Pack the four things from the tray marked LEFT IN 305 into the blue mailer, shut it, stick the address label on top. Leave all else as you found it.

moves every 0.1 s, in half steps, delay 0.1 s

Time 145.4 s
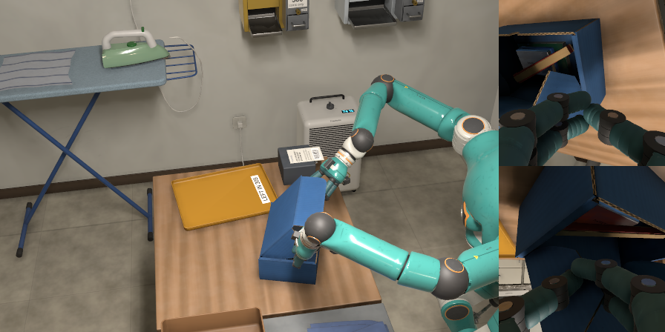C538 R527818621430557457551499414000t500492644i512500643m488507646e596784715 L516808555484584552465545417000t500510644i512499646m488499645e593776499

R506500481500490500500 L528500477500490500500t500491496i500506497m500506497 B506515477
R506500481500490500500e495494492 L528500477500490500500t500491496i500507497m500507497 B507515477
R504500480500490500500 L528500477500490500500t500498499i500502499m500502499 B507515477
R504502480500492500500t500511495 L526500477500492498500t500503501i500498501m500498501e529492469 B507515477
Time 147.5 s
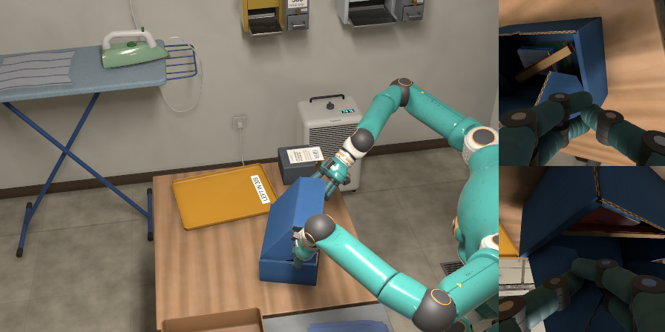C538 R527818621430557458551499414000t500493644i512500643m488507647e608783708 L516808554484584552465544417000t500509644i512500645m488500645e580773475

hold
R500500500 L496500500
L472496505500506500500t500496498i500503498m500503498
L445490509500512500500t500491496i500506496m500506496
L421488516500514500500t500491496i500507496m500507496
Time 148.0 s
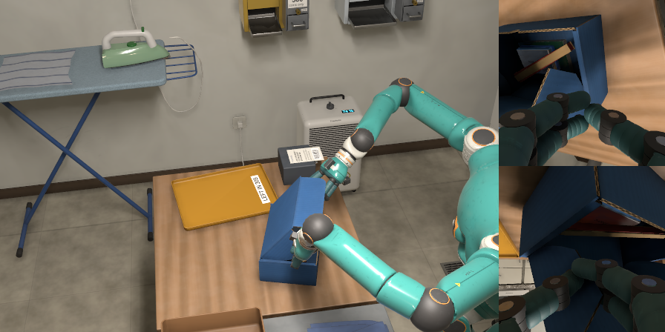C538 R527817621430557458551499414000t500493644i512500643m488507647e608783708 L514808555485584552464544418000t500510644i512499646m488499645e578773477

L411488519500516500500t500495498i500504498m500504498
L419492534500518500500t500502501i500498501m500498501
Rt500510496m500489495 L438500570500518500500t500503501
L463512600500514500500t500502501
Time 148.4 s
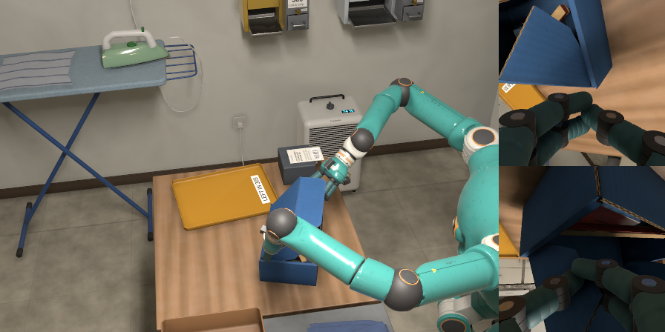C538 R527817621430557458551499414000t500493644i512500643m488507647e608783708 L497805559492584554454545423000t500508643i512500645m488500644e565775495

L487518612500510502500
L503520598500508502500t500497499i500502499m500502499
L514522565t500492497i500506498m500506498
L521524532500502500500t500491496i500507497m500507497
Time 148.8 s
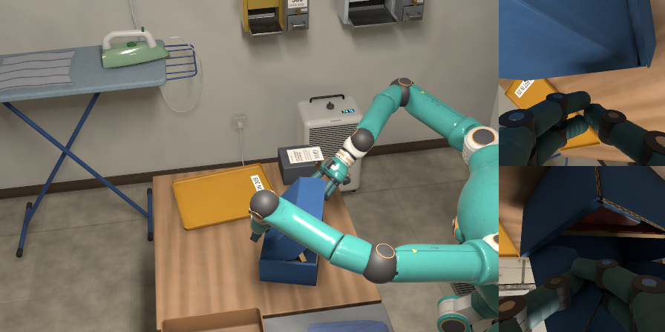C538 R527817621430557458551499414000t500493645i512500643m488507647e608783708 L493808581497584555447545428000t500510644i512499645m488499645e558776514

L525524508t500497499i500503499m500503499
L522520498t500503501i500498501m500498501
L514510497
hold
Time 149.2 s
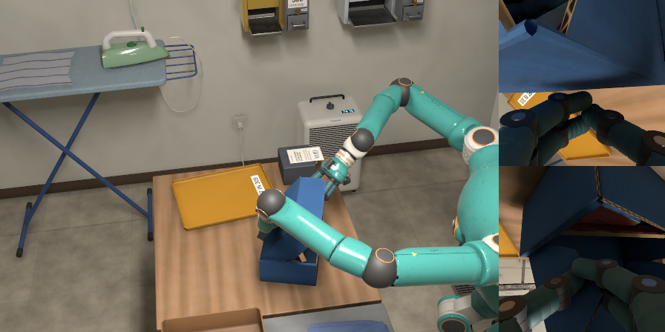C538 R527817621430557458551499414000t500493645i512500643m488507647e608783708 L498813585498584555447545429000t500509644i512500645m488500645e559778511

hold
Lt500497499i500501499m500502499
Lt500492496i500505497m500506497
Lt500491496i500506497m500507497
Lt500496499i500502499m500503499
Lt500502501i500498501m500498501
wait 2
Rt500506497m500493497
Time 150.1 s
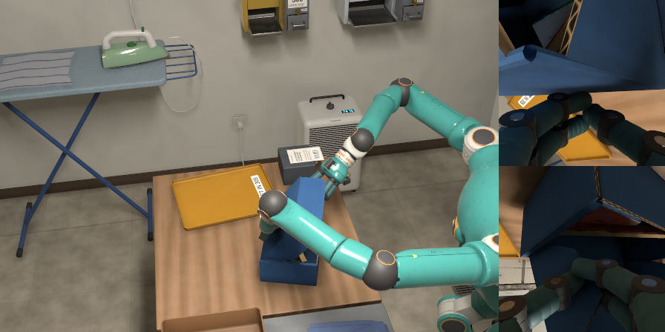C538 R527817621430557458551499414000t500493645i512500643m488508647e608783708 L498813585498584555447545429000t500510644i512500645m488499646e559778510

Rt500501500i500499500m500499500
Rt500499500i500501500m500501500 Lt500497499i500501500m500502499
Rt500497500i500503500m500503500 Lt500493497i500505498m500506497
Rt500496500i500504500m500504500 Lt500492497
Rt500493500i500508501m500507500 Lt500500499i500500499m500501500
Rt500489500i500513502m500508499 Lt500503501i500498501m500498501
Ri500514503
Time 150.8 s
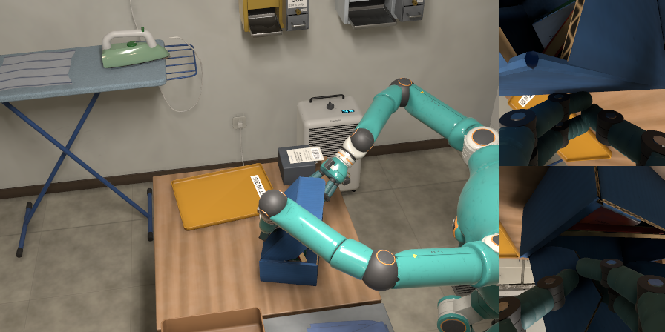C538 R527818621430557458551499414005t500487645i512505643m488513647e608783708 L498813585498584555447545429000t500509643i512500645m488500645e559778510

Ri500511503m500504500 Lm500499500
Rt500497501 Lt500499500i500499501
R506498501t500499501i500502501 L502502500t500495498i500503499m500504498
R523494510 L504504500498500500500t500491496i500506497m500507497
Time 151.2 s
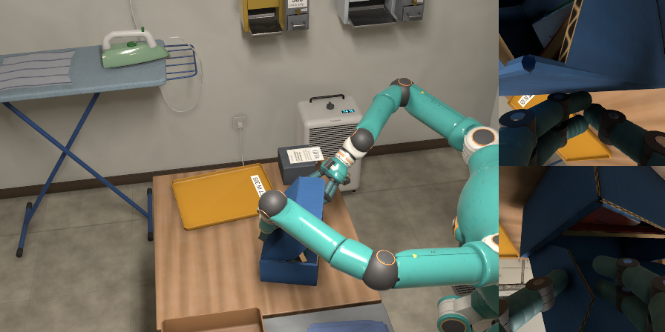C538 R527818621430557458551499414021t500479645i512518647m488518647e608783708 L498813585498584555447545429000t500510644i512500645m488499645e559778510

R542490518t500501500 L506504499t500496498i500502499m500504498
R554484523 L504504500t500502501i500498501m500499501
R557472527506496499500t500506500i500495500m500495500 Lm500498501
R551446531520486496500
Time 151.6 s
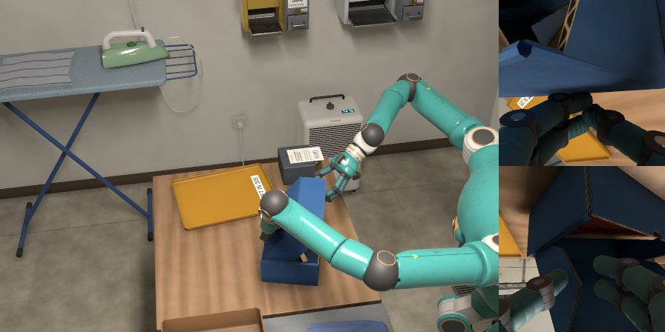C538 R536815625430557458551499414021t500480646i512518647m488518647e615781713 L499814585497584554447545428000t500509644i512500645m488500645e559778509

R543420532534476495500t500506500i500495500m500495500
R533400525546466494500t500506500i500495500m500495500e515436489
R516394500552460493500t500506500i500495500m500495500
R489406453552458493500t500506500i500495500m500495500
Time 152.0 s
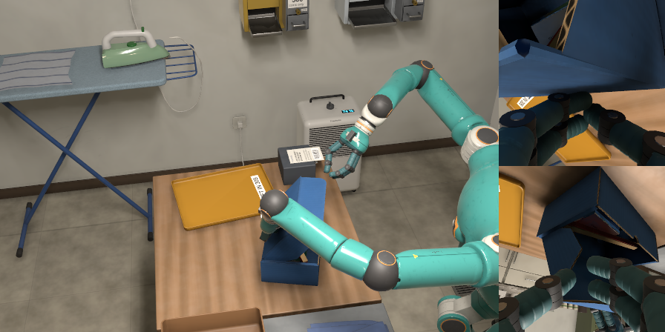C538 R545797631440571463567519428008t500487646i512512647m488512647e623771714 L499814585497584554447545428000t500510644i512500645m488499646e559778509

R467432411552460497500t500506500i500494500m500495500
R459468383551464507500t500505500i500495500m500495500e392448376
R460500377546468518500t500504499i500497499m500497499e416458379 Lt500499499i500499500m500501499
R469522388538472522500t500508496i500494497m500493497 Lt500495498i500503499m500504498
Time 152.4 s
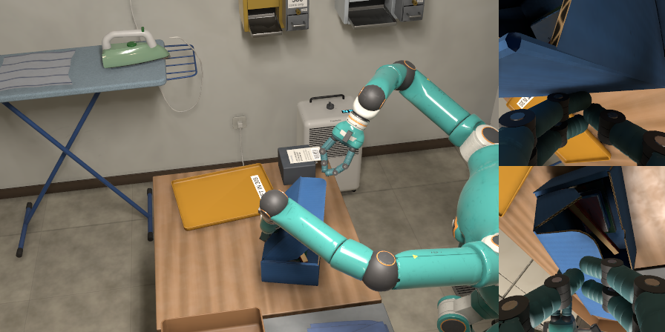C538 R539786612448582476583542462000t500494646i512506647m488506647e603759694 L499814585498584554447545428000t500510644i512500645m488498646e559778509

R477536410528476521500t500510495i500492497m500492497 Lt500491496i500506497m500507496
R486542435520482518500t500511494i500491496m500491496 Lt500496499i500503499m500503499
R492538461511490511500t500504499i500497499m500497499 Lt500502501i500498501m500499501
R496522482505496506500t500501500i500499500m500499500 Lt500503501i500498501
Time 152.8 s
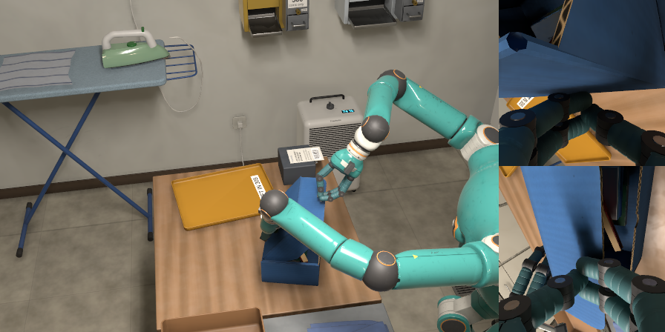C538 R534793595440578484580558485000t500497644i512503646m488503646e592756676 L499814585498584554447545428000t500508644i512500645m488500645e559778509

hold
Rm500499500
Lt500499499i500499500m500500499
Lt500494498i500503499m500504498
Lt500491496i500506497m500507496
Lt500493497i500505498m500505498
Lt500501500i500499500m500499500
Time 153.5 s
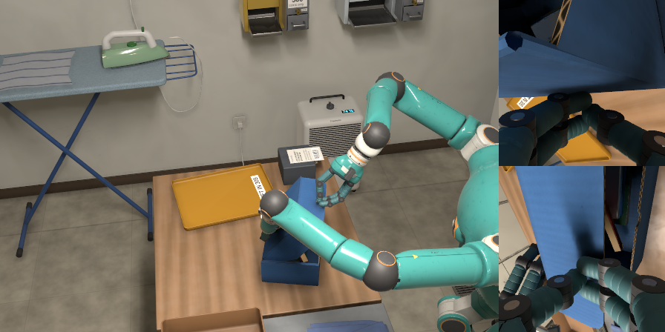C538 R534795593439577484579560486000t500495645i512504646m488504647e591757674 L499814585498584554447545428000t500508643i512500645m488500645e559778509

Lt500503501i500498501m500498501
hold
hold
hold
Lt500496498i500502499m500503498
Lt500491497i500505498m500507497
Lt500491496i500506497m500507497
Lt500498499i500501499m500502499
Lt500503501i500498501m500498501
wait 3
Lt500499499i500501500m500501499
Lt500494497i500504498m500505497
Lt500491496i500506497m500507496
Lt500497499i500501499m500502499
Lt500502501i500498501m500498501
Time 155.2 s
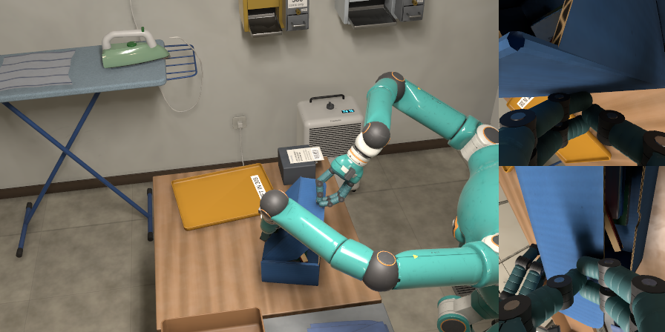C538 R534795593439578484579560486000t500495645i512504646m488504647e591757674 L499814585498584554447545428000t500509644i512500645m488499645e559778509

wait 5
Lt500496499i500502499m500503499
Lt500492496i500505497m500507497
Lt500493497i500505498m500506498
R502508500500498504500 L502500500t500501500i500499500m500500501
R506516501503498510500 L504502498500498500500t500503501i500498501m500498501
R508522501503498514500 L506502497498496500500
R508522499501498514500 L508502497
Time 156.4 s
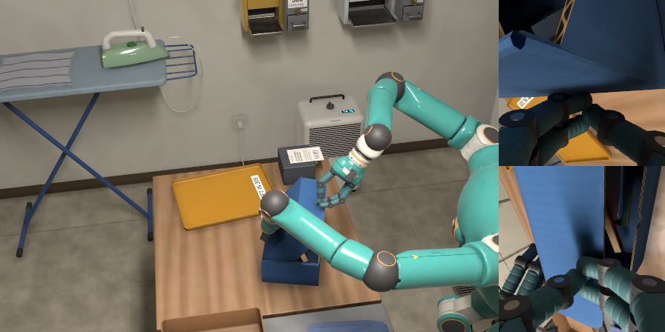C538 R534796593436576484577562488000t500495645i512504646m488504647e591758675 L499814585497584554447545428000t500509644i512500644m488500646e559778509

R506522499501498514500 L506502497i500499501
R504520500503500514500 Lt500495498i500503499m500504498
R502520500503500514500 L502502498t500491496i500506497m500507496
R500522500501500514500t500502499 L502502500
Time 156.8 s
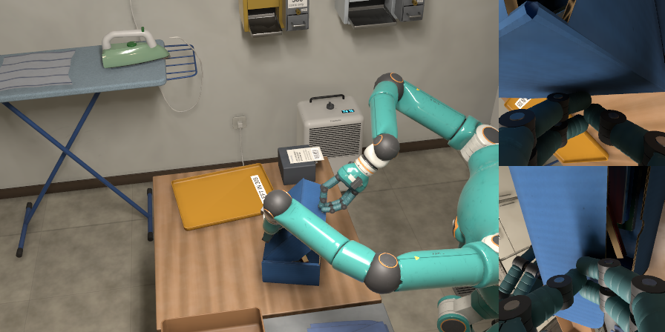C538 R536800593429568485570571490000t500495645i512504646m488504647e590759676 L500814584496584553448544427000t500510644i512500645m488499645e560778507

R498524500501500514500e496506498 L502502500t500499500i500501500m500501500
R498528500503500514500 L504504500498498500500t500503501i500498501m500498501
R496530500503500512500 L504504500
R494532501501500510500 L504504500498500500500
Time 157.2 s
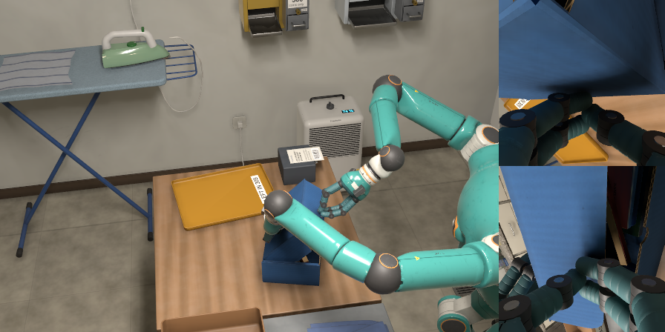C538 R535805593422561486562578491000t500495645i512503646m488504647e589761676 L501815584496585553448544426000t500509644i512500645m488500645e560778507

R492530503501500508500 L504504500496500500500
R492532503501500506500 L506506499
R490530501501500506500 L506506501496500500500t500495498i500503499m500504498
R490532501500500504500 L506508499496500500500t500490496i500506497m500507496
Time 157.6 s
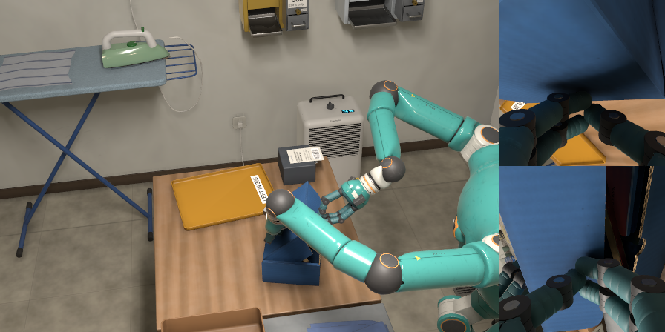C538 R534811594418556486557582492000t500495645i512503646m488504647e587766675 L502815584495586551448542425000t500510644i512500645m488499645e560777506

R492530501500500504500e494514497 L508508499496500500500t500492497m500506497
R492532503t500504498i500498499m500497498 L508510499496498500500t500499500i500500501m500501500e504490496
R494530501500500502500t500507497i500495498m500494498 L506510499494498501500t500503501i500498501m500498501e504490498
R496530500t500509496i500493497m500492497 L508512499494500501500
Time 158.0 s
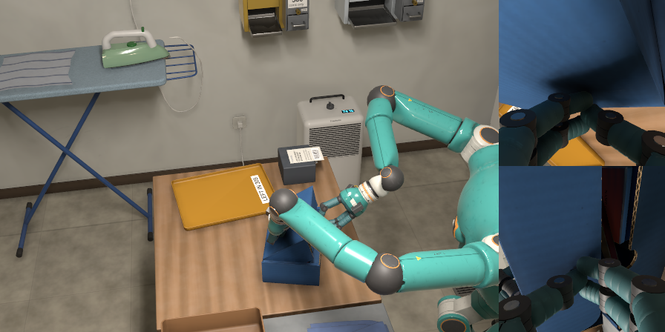C538 R533817594416553486554583492000t500496645i512504646m488504646e586769674 L503817584495587548448539424000t500508643i512501645m488500645e560777506

R500530500t500509496i500492497m500492497 L510516501494500501500
R504530500t500506497i500494497m500494497 L510518499492498501500
R504518500t500504498i500495498m500495498 L506512499
L504508500t500495498i500503499m500504498
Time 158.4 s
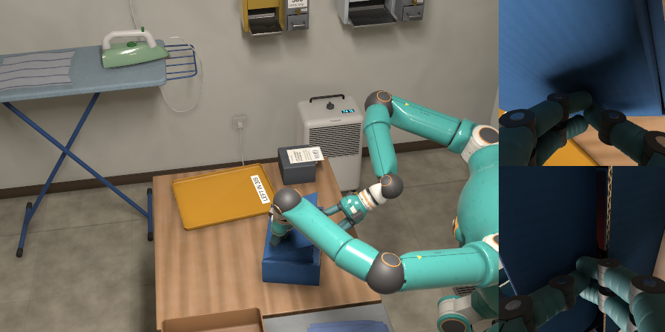C538 R533824594416553486554584492000t500498644i512504646m488504646e584773674 L505819584493589544449535422000t500510644i512500645m488498645e561776505

Rt500505498i500495498 Lt500491496i500506497m500508496
Li500505498m500507497
Ri500496498 Lt500499500i500500501m500501500
R507494511499500490500t500505498 L504512498496500500500t500503501i500498501m500498501
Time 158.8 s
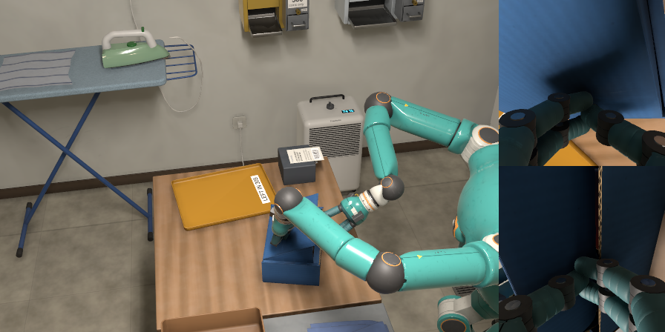C538 R534825594416553486554584492000t500497644i512502646m488504646e584774674 L505820584493590544449534421000t500508643i512501644m488501644e561776505

R521486526498500476500t500504498i500497499m500496498 L508518497494500501500
R528468558494500460500t500504498i500496498 L512524499490498501500
R528454588493500450500e571450592 L512528499488498499500t500500501
R526450608493498450500t500501499i500498499m500498499e586458600 L508526501490498501500t500495498i500503499m500504498
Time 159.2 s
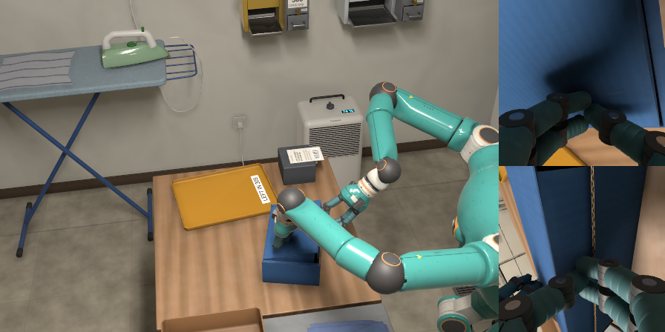C538 R539821602429569485571570490000t500497645i512504646m488504646e589770681 L507823583492592539449530419000t500511644i512499645m488499645e561775505

R525456618494496456500t500492500i500507500m500507500e590480598 L506526501492498501500t500490496i500506498m500507497
R524476624498492476500t500485501i500514500m500514500e591500590 L504524500492498501500t500492496
R524498628504488496500t500484501i500515500m500514500e601516591 L502522500494500501500t500499500i500501500m500501500
R525514630507486507500m500511501e610524584 L500516500t500503501i500498501m500498501
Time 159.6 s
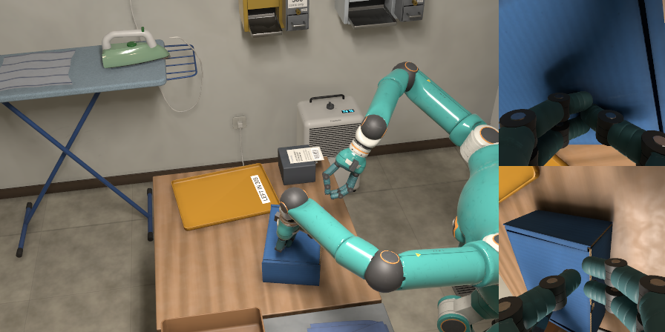C538 R545815628449584481586551492007t500487645i512511646m488512646e608765702 L508827583491594534450525417000t500508643i512501644m488501645e560775506

R522518628509486513500e618526573 L500514498t500502501
R520520629509486515500t500498500i500503501m500503500e624524560 L500514498498500498500t500497499i500501500m500503499
R520520629510484517500e627522546 Lt500493497i500505498m500507496
R521520631510484517500
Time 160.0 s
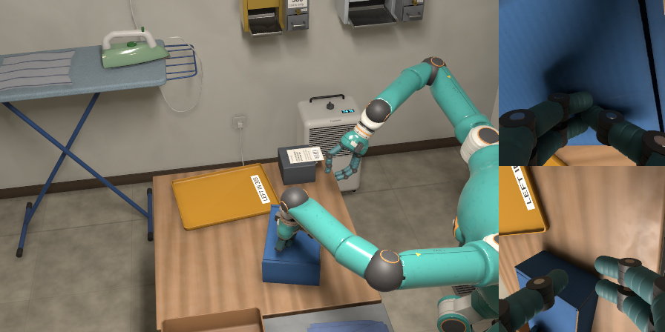C538 R550819656443580480581559504023t500479645i512519646m488519647e633770718 L508827584491594533450524417000t500508643i512501644m488499645e560776507

R521520631509484515500 Lm500506497
R520518629509486515500
R520518629509486515500
R516516609509488513500
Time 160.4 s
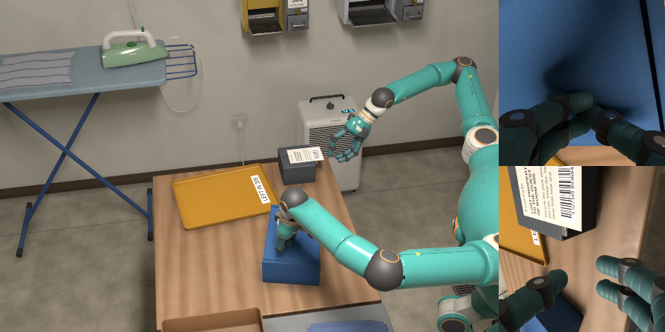C538 R554823684437574478572567517024t500479645i512520647m488520646e659773723 L508827584491594533450524417000t500508643i512501644m488501645e560775507

R512512583507490511500e546510498
R507506548
R502502518502496502500
hold
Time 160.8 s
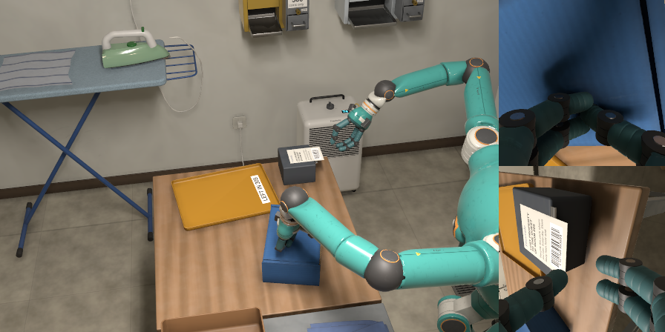C538 R557825699433570476567571523024t500479645i512520647m488520646e669774722 L508827584491594533450524417000t500508643i512501644m488501645e560776507

hold
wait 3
R500500498
hold
hold
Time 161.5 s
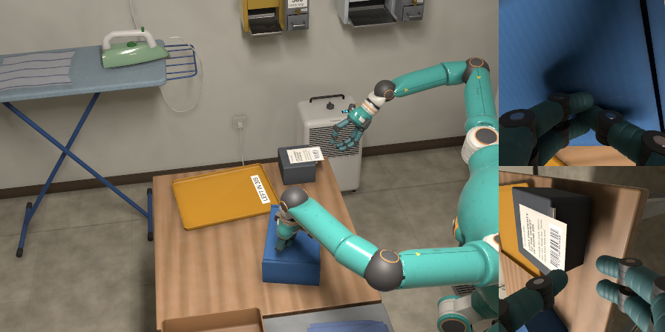C538 R557825698434571476567571524024t500479645i512520647m488520646e669774722 L508827584491594533450524417000t500508643i512501644m488501645e560776507

R481510494
R465518487
R454522484
R454522486
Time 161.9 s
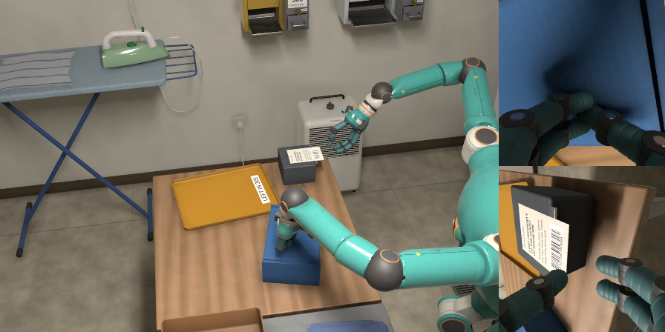C538 R553827697434571476567571524024t500479645i512520647m488520646e665774723 L508827584491594533450524417000t500508643i512501644m488501645e560776507

R457516490
R461508492500498500500
R463502493
R468502497t500504500i500495500m500496500
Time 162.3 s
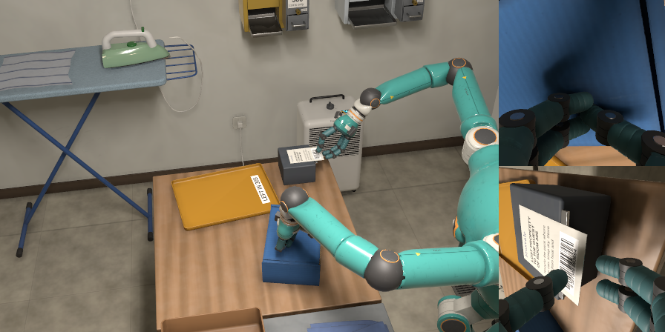C538 R544830695434571475567571524024t500479645i512520647m488520646e655775723 L508827584491594533450524417000t500508643i512501644m488501645e560775507

R482500498t500505500i500494500
Rt500505500i500494500m500495500
R500496502t500505500i500494500m500495500
R502496502t500505500i500494500m500495500
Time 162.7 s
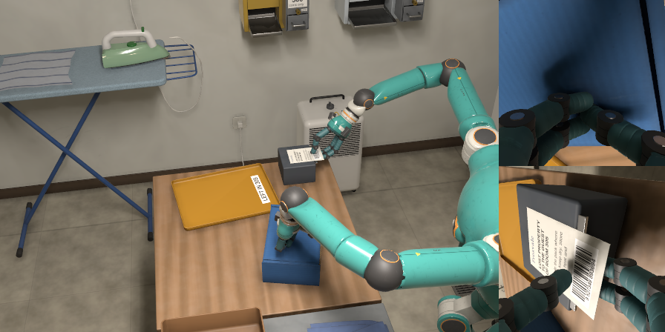C538 R540830694434571475566571525015t500484645i512515647m488516646e651775723 L508827584491594533450524417000t500508643i512501644m488501645e560775507

R504496502t500505500i500494500m500495500
R504496500t500505500i500494499m500495500
R504496500t500505500i500494499m500495500
R502496500t500505500m500495500
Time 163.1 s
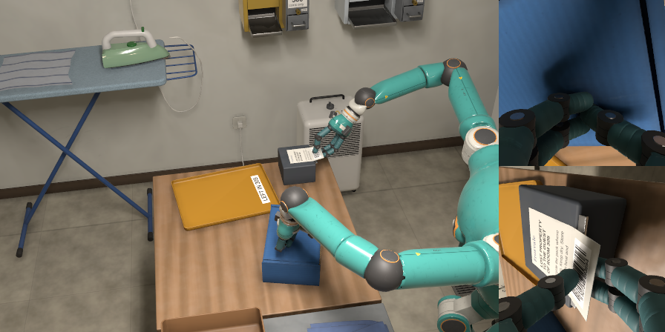C538 R541829694434571475566571525003t500489645i512509647m488511647e652775723 L508827584491594533450524417000t500508643i512501644m488501645e560776507

R502498500t500500499i500499500m500495500
R502498500t500504498i500496498m500499499
Rt500509496i500493497m500496498
Rt500514494i500490495m500493496
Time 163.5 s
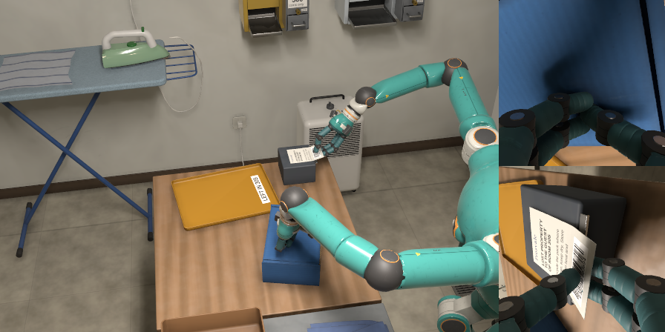C538 R541828695434571475566571525000t500490646i512507647m488507647e652775723 L508827584491594533450524417000t500508643i512501644m488501645e560775507

Ri500490495m500492496
Rt500513494i500489495
R502496500 L500510498
R508480501 L500490496
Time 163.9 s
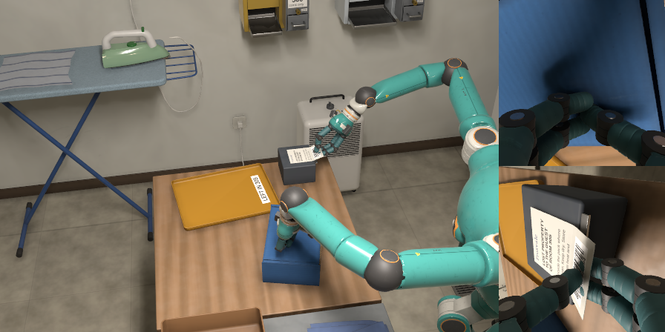C538 R541828694434571475566571524000t500492645i512506647m488506646e652775723 L508827584491594533450524417000t500507643i512501644m488501645e560775507

R512458501i500491496 L499468492
R512440501 L499444472
R510432501 L499440452
R506422497 L499452448
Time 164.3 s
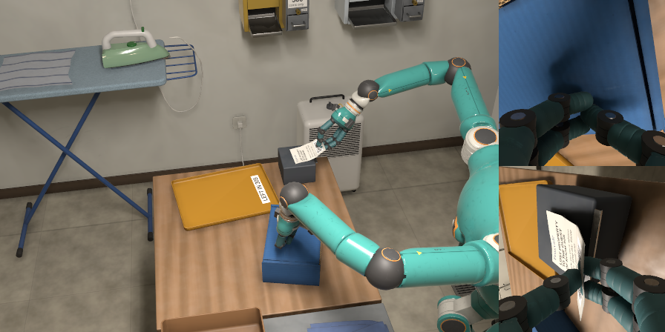C538 R543820695434571475566571525000t500493645i512505646m488506646e655774723 L508821581491594532450524417000t500508643i512501644m488501645e561773506

R501418488500496500500 L498468458
R487436453500482500500 L500484476
R472462418500466500500
R464486395500458500500e427488489 Lt500499500i500501500m500501500
